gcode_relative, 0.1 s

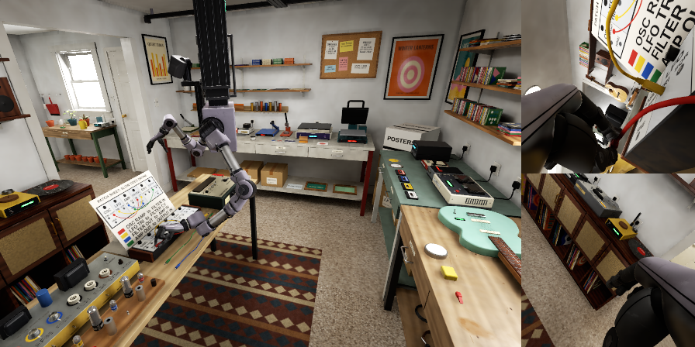R 459 -220 1172, 0 0 -100, 100 0 0, 96, tips 15 -12 123, 26 105 124, 5 106 125, -16 106 122, -40 102 103. L 333 457 896, 53 57 -62, -77 2 -64, 0, tips 12 -39 123, 21 -56 125, 5 -44 67, -12 -41 60, -27 -38 55. Base. Camera -82 1519 1678, -9 -92 -38, -99 11 -3

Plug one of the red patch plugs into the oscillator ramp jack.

T2 G91 G1 X1.0 Y-1.1 Z4.3 A-5.3 B0.1 C2.8 S0.3
T2 M100 (thumb) 0.3 -2.4 -1.2
T2 M100 (index) -1.0 2.3 -1.2
T2 M100 (middle) 0.0 0.0 -0.9
T2 M100 (ring) -0.1 -0.7 -1.2
T2 M100 (little) 0.0 -0.9 -1.8
